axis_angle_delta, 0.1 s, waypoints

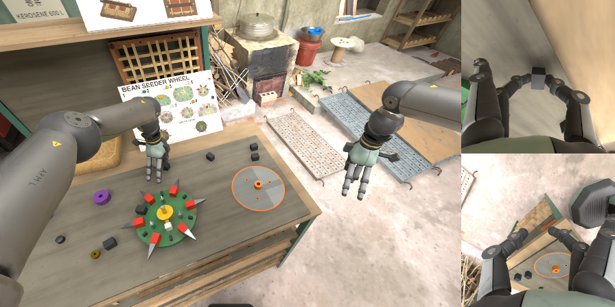R 569 -417 143, 0 0 -100, -96 29 0, 33, tips 0 -26 145, 23 102 129, 0 25 146, -23 101 131. L 690 289 43, 2 1 -100, 97 -25 1, 18, tips 0 19 144, 23 -86 142, 0 -17 146, -23 -85 142. Base. Head 0 48. Camera 136 -1 731, 67 0 -75, 0 -100 0

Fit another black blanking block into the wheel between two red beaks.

right gripper: 3.4; thumb: 0.0 0.0 0.0; index: 0.0 0.0 0.0; middle: 0.0 0.0 0.0; ring: 0.0 0.3 -0.3
left position: -0.6 -0.1 1.7; rotation: 0.15 0.92 -0.36 0.8; gripper: 0.3; thumb: 0.0 -1.4 -0.5; index: 0.0 -0.3 -0.3; middle: 0.0 2.2 -1.0; ring: 0.0 0.1 0.1
base: 0.1 0.0 0.0
head: 0.3 0.2
